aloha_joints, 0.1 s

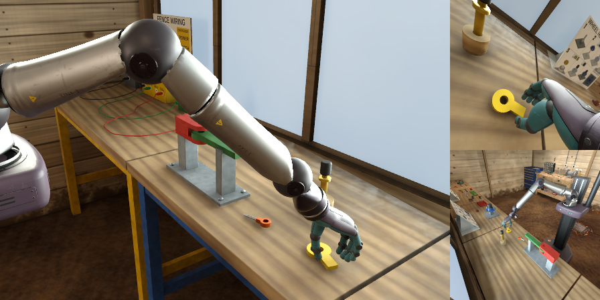R joints 47 73 17 64 -9 10 -17, 625 -385 833, 0 0 -100, 93 -38 0, 40, tips 15 20 124, 21 75 126, 4 75 126, -12 75 122, -28 75 109. Torso joints 765. Base. Camera -19 -823 1381, 58 72 -38, 78 -62 0
[0.829, 1.269, 0.300, 1.123, -0.156, 0.166, -0.294, 0.41, 0.015, 0.020, 0.124, 0.021, 0.075, 0.126, 0.004, 0.075, 0.126, -0.012, 0.075, 0.122, -0.028, 0.075, 0.109, 0.765, 0.000, 0.000, 0.000]

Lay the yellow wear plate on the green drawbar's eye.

[0.826, 1.304, 0.299, 1.103, -0.159, 0.150, -0.299, 0.32, 0.015, 0.024, 0.124, 0.021, 0.068, 0.126, 0.004, 0.070, 0.126, -0.012, 0.070, 0.122, -0.028, 0.069, 0.109, 0.765, 0.000, 0.000, 0.000]
